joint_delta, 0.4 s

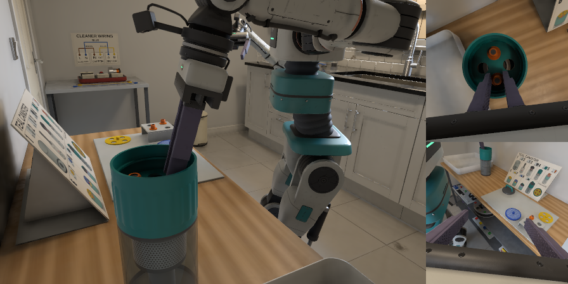R joints -14 58 44 124 -53 91 -43, 314 -262 336, 19 85 -48, 97 -24 -4, 128. L joints 82 99 -74 76 -89 83 -7, 352 704 234, 25 8 -96, 27 -96 0, 26. Torso joints 387. Camera 260 1101 429, 8 -94 -34, -100 -9 1

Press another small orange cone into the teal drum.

R500499500500500501499500 L508493533494486539500500
